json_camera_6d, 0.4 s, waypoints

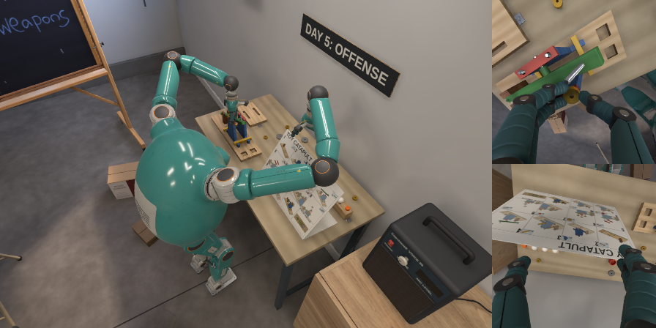R 259 -92 1235, 0 66 75, -64 -58 51, 126, tips 0 -75 146, 12 74 147, -12 74 147. L -68 -235 1581, 1 64 77, -8 77 -63, 14, tips 0 15 144, 12 -16 146, -12 -17 146. Base. Camera 1204, -1 -66 -75
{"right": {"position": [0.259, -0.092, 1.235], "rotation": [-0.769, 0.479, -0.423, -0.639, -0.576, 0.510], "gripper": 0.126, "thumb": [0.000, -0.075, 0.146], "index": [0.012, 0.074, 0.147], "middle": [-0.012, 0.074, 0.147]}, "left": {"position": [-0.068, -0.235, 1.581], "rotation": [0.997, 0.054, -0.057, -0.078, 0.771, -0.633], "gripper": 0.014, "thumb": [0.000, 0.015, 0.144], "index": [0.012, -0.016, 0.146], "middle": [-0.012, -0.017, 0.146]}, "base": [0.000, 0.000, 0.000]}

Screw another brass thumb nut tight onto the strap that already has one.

{"right": {"position": [0.259, -0.092, 1.235], "rotation": [-0.769, 0.479, -0.423, -0.639, -0.576, 0.510], "gripper": 0.126, "thumb": [0.000, -0.075, 0.146], "index": [0.012, 0.074, 0.147], "middle": [-0.012, 0.074, 0.147]}, "left": {"position": [-0.069, -0.235, 1.580], "rotation": [0.996, 0.063, -0.065, -0.090, 0.769, -0.633], "gripper": 0.002, "thumb": [0.000, 0.016, 0.144], "index": [0.012, -0.015, 0.146], "middle": [-0.012, -0.016, 0.146]}, "base": [0.000, 0.000, 0.000]}
